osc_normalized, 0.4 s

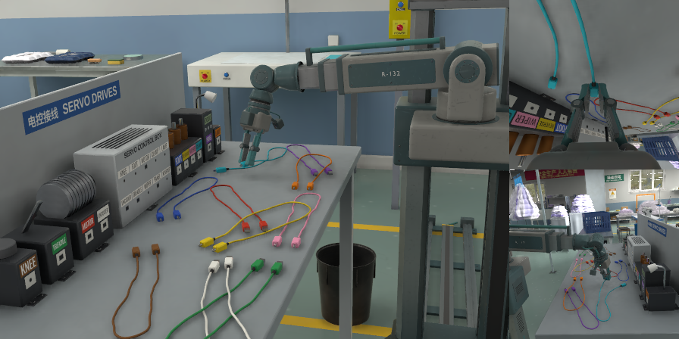R 96 -569 50, 34 -17 -93, 45 89 0, 14. Base. Camera 1686 -49 537, -91 -29 -30, -29 96 -4

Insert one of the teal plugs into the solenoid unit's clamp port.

[-0.083, -0.119, 0.087, 0.004, 0.001, -0.447, 1.00, 0.000, 0.000, 0.000]
